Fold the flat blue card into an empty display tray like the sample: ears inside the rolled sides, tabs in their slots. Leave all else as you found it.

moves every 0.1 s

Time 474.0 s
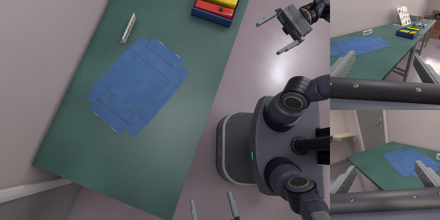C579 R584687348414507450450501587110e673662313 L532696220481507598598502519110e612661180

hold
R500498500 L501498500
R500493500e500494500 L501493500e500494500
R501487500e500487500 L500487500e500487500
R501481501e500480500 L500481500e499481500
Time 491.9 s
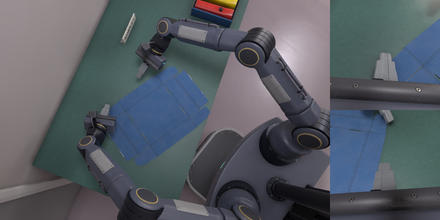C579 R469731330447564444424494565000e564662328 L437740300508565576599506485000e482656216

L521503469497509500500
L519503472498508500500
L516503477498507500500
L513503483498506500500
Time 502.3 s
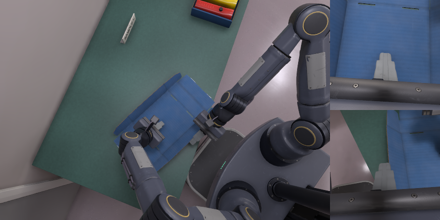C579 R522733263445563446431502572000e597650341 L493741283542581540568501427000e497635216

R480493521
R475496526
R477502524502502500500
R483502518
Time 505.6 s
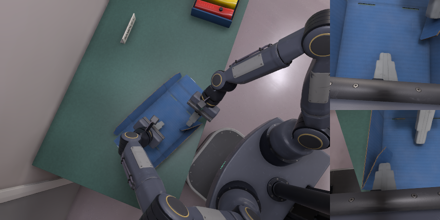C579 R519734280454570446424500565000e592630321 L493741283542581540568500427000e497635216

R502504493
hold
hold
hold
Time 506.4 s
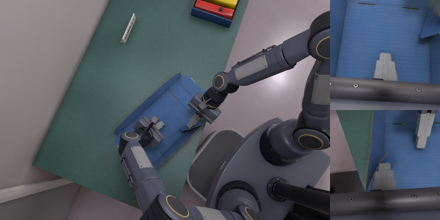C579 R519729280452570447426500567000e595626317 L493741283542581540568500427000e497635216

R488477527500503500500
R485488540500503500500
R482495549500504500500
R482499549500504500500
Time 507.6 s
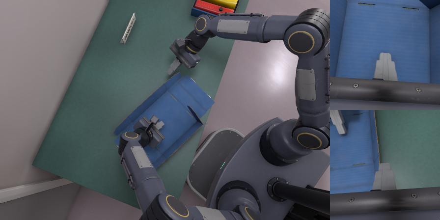C579 R500725333445570455437500577000e586637326 L493741283542581540568500427000e497635216

R502531506500503500500
R506526498500503500500
R515512486
R524498476
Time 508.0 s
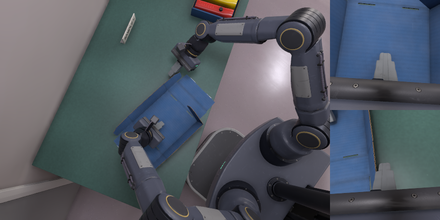C579 R503736332444570457439501580000e586641330 L493741283543581540568500427000e497635216

R522489470
R514489466
R500491465
R491494464500500500500
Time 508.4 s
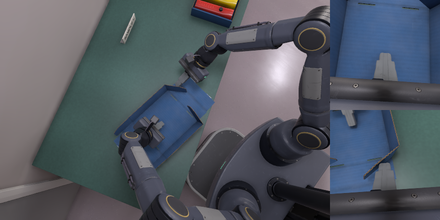C579 R508732320443570457440500580000e592634325 L493741283542581540568501427000e497635216

R482498469
R478501476
R474504485
R474505492
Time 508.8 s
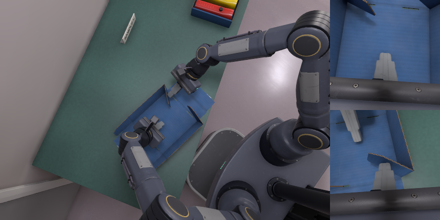C579 R500732310444571457440500580000e586634322 L493741283542581540568500427000e497635216

R476507498
R480507501
R487506502
R493504501
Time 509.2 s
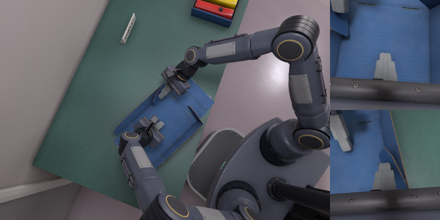C579 R491735310444571457440500580000e579638322 L493741283542581540568500427000e497635216

hold
hold
hold
hold
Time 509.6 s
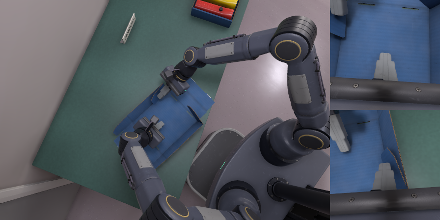C579 R491735310444571457440500580000e578639322 L493741283542581540568500427000e497635216

R501490499502499499500
R502480496503498497500
R503472485505497495500
R504477475506497493500
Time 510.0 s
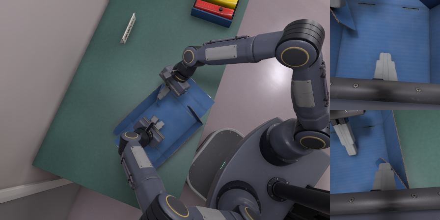C579 R491728306448575459437499578000e579634316 L493741283542581540568500427000e497635216

R504491460506497493500
R504508454506497492500
R504524462506496492500
R502530479506496493500
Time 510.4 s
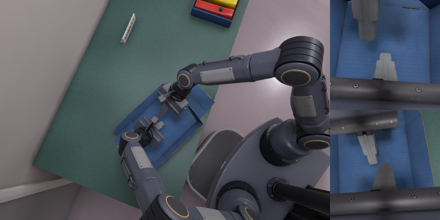C579 R492732291459584464434500575000e574629304 L493741283542581540568501427000e497635216

R501529492505497494500
R500521497504498496500
R501513500
R501508499501499499500 L501505499
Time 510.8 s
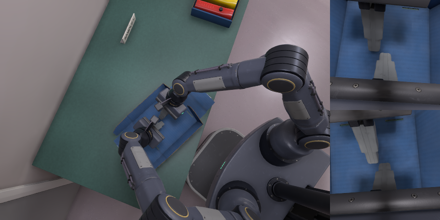C579 R492740290464587466432500573000e568633300 L493741283543581540568500427000e497635216

R501506500 L500498497499500500500
R500506500 L500488494500501499500
L499475491501501498500
L499467488502502498500
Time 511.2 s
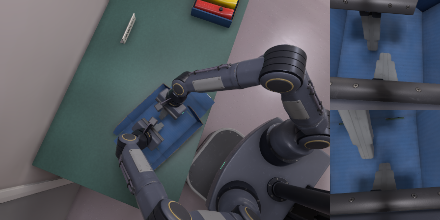C579 R492741290465587466431500573000e567633301 L492734280544580540567500426000e499633213

L499468477502502498500
L500474465502502498500
L502483455502502497500
L503493452502502497500
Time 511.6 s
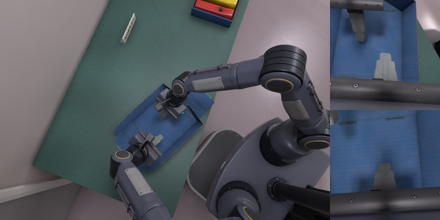C579 R492741290465587466431500573000e567633301 L492725266548577541565500424000e503626202

L504499450502502497500
L504500448502502497500
L504500449502503497500
L503502452502503497500
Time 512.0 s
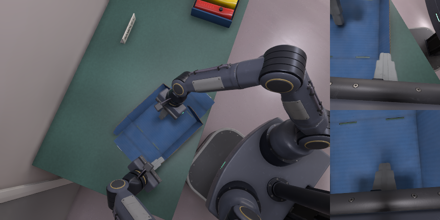C579 R492741290465587466431500573000e567633301 L493725245552574542563500422000e506624191

L501512461502502498500
L499522473502502498500
L497527487502502498500
L494524498501502498500
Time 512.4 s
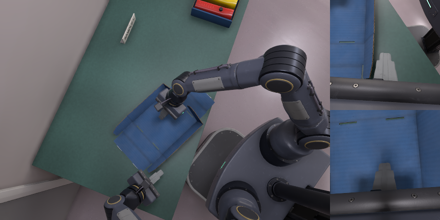C579 R492741290465587466431501573000e567634301 L492734235556571543561500421000e501628189

L485510511
L476495522
L479486531
L489486534
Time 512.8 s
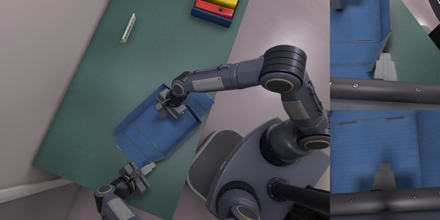C579 R492741290465587466431500573000e567633301 L484733245557571542560500420000e496632194

L501489536
L511492535
L520497530
L524502524
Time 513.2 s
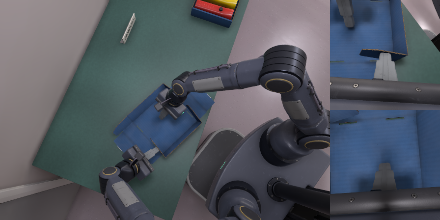C579 R492741290465587466431500573000e567633301 L489730258557571542560500420000e497631199

L526506516
L526508510
L522509504
L517509501
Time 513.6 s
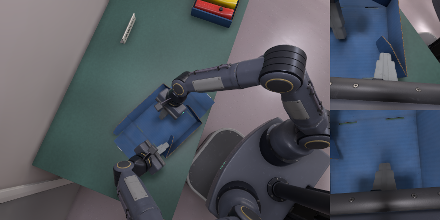C579 R492741290465587466431500573000e567633301 L499734261556571542560500420000e498631201

L512507499
L508504499
hold
hold
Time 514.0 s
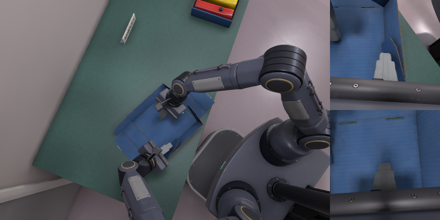C579 R492741290465587466431500573000e567633301 L501735261556571542560500420000e498631201

hold
L500491500500499500500
L498481502500498500500
L494472504500497500500
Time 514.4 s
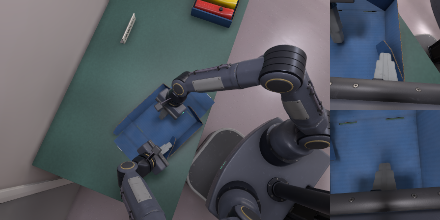C579 R492741290465587466431500573000e567633301 L500731261556571543562500421000e500629200

L487470508500497500500
L473477513500497500500
L460488518500496500500
L453496521500496500500
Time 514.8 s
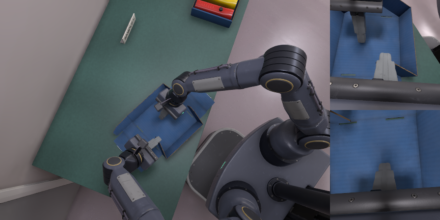C579 R492741290465587466431500573000e567634301 L488723267553571546566500425000e501628200

L451499521500496500500
L452500521501497500500
L451500521501496500500
L451500521500496500500
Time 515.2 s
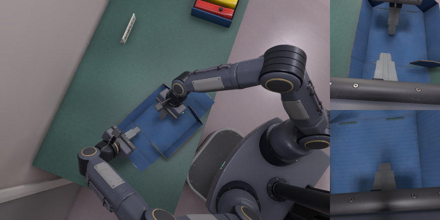C579 R492741290465587466431500573000e567633301 L468723276551571549569500428000e492637208

L451500521500496500500
L451501522500496501500
L455504520501496501500
L467516513501496501500
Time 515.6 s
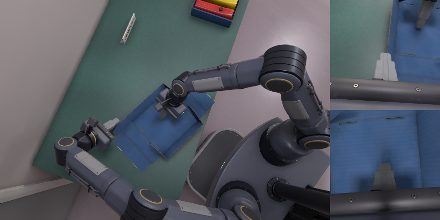C579 R492741290465587466431501573000e567633301 L449724285549571551573500431000e484652217

L481528505500496500500
L493532499500496500500
L500527495
L511510484
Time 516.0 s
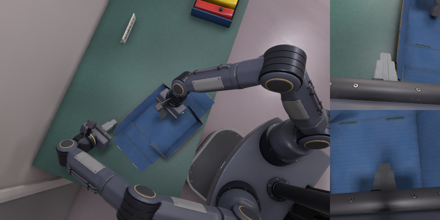C579 R492741290465587466431501573000e567633301 L446736284547570553575499434000e480660218

L522494475
L530485477500499501500
L535486485
L536489499
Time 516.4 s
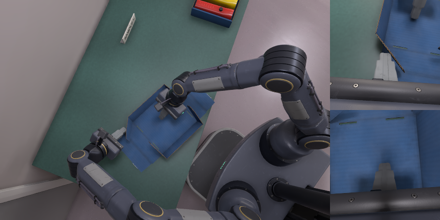C579 R492741290465587466431500573000e567633301 L458731276546571554576500435000e485647210

L536492510
L532497519
L525501522
L518506524
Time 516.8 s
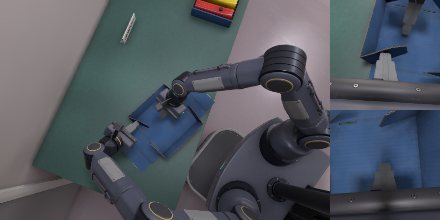C579 R492741290465587466431500573000e567633301 L469731283546571554576500435000e490641211

L512508525
L506510522
L502509517
L500507511
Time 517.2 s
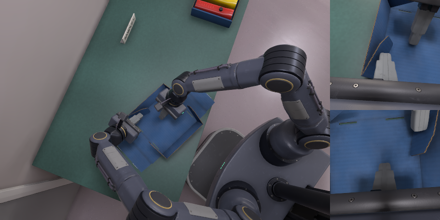C579 R492741290465587466431501573000e567633301 L472735291546571553576500435000e489644217

L500504506
L500501503
hold
hold
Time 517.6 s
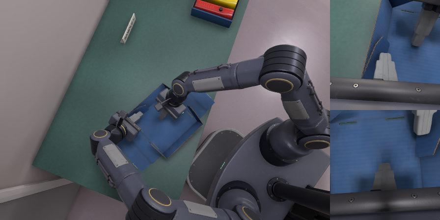C579 R492741290465587466431500573000e567633301 L471736292546571553576500435000e489645218

L501498499
L502489497
L504478494
L505469492
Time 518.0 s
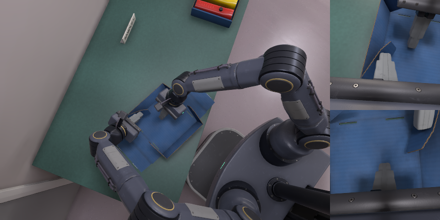C579 R492741290465587466431500573000e567633301 L472730291546571554576500435000e490643216

L505468491
L503478494
L502491497
hold
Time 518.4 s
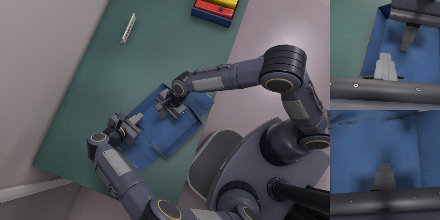C579 R492741290465587466431500573000e567633301 L473723289546571553576500435000e494637213

hold
hold
L500499500
hold
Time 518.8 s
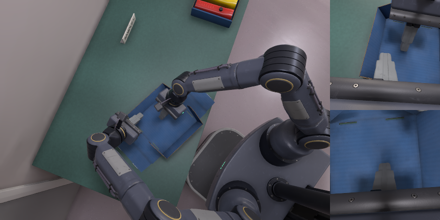C579 R492741290465587466431500573000e567633301 L473723289546571553576500435000e494637213

hold
hold
R501499500500500500500
hold
hold
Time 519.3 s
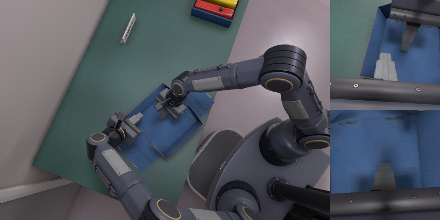C579 R492741290465587466431501573000e567633301 L473723289546571553576500435000e494637213

R501500499
R501500499500500500532 L502499499500500500540
L503498495503501498540
L505497488506502495540
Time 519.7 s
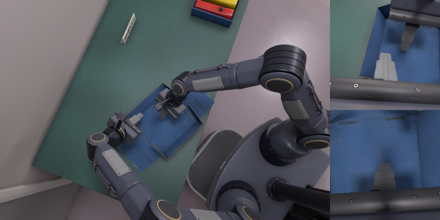C579 R492741290465587466431501573000e567633300 L473722288547570554576500434000e494637212

L506497482509503492540
L508496480511503490540
L508496478512503489540
L509495477512503488540
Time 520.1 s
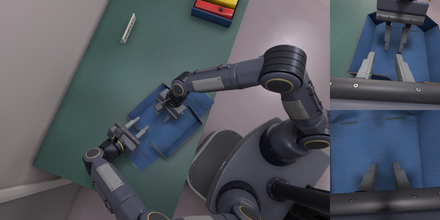C579 R492741289465587466431501573032e567633300 L476721280558555561573500432045e489640205

L508495478512504488540
L507495480512504488533
L506496483511503490500
L506498487509502492500
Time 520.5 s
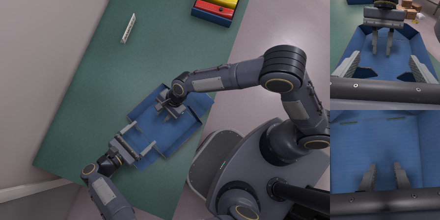C579 R492741289465587466431501573032e567633300 L478719272568534565570500428092e484646198

L508503495505502495500
L510510504502501498500
L513513511
L515514513499500501500
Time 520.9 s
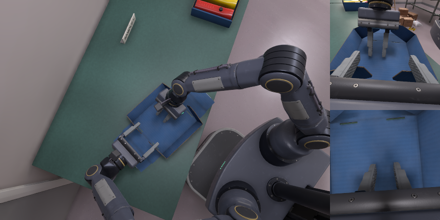C579 R492741289465587466431501573032e567633300 L482723272570527566568500427092e482650199

L516514514497500503500
L516517515495500505500
L514519514493500507500
L513522512492500508500
